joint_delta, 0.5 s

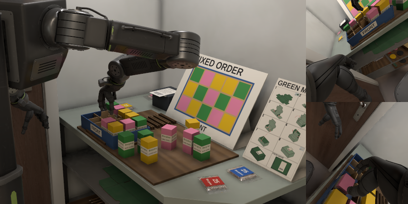R joints 74 50 -107 125 51 -41 23, 378 -75 130, -1 -5 -100, 41 91 -5, 44, tips 13 11 105, 20 67 105, 6 67 105, -8 35 54, -19 34 49. L joints -45 9 -9 140 0 -62 1, 240 156 53, -8 0 -100, -98 21 8, 81, tips 13 10 103, 18 -89 104, 3 -90 105, -11 -90 102, -24 -88 86. Torso joints 798. Base. Camera -820 -980 678, 81 48 -33, 51 -86 0

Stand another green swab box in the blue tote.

R500500500501499499501499t500500500i500500500m500499499r500499501l501499501 L499501501500501502500500 B490501396
